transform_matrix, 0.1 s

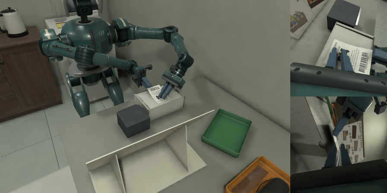R 492 166 106, 100 0 -10, 10 0 100, 13. L 580 195 96, 14 -70 -70, -98 -18 -2, 13. Base. Camera 1196 -251 681, -69 38 -62, 49 87 0
right matrix: 0.001 0.095 0.995 0.492 1.000 -0.004 -0.001 0.166 0.004 0.995 -0.095 0.106; gripper: 0.013
left matrix: 0.118 -0.983 0.141 0.580 -0.691 -0.183 -0.699 0.195 0.713 -0.015 -0.701 0.096; gripper: 0.013
base: 0.000 0.000 0.000

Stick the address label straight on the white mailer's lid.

right matrix: 0.000 0.095 0.995 0.466 1.000 -0.004 0.000 0.166 0.004 0.995 -0.095 0.111; gripper: 0.024
left matrix: 0.122 -0.983 0.135 0.580 -0.695 -0.182 -0.696 0.195 0.709 -0.009 -0.705 0.093
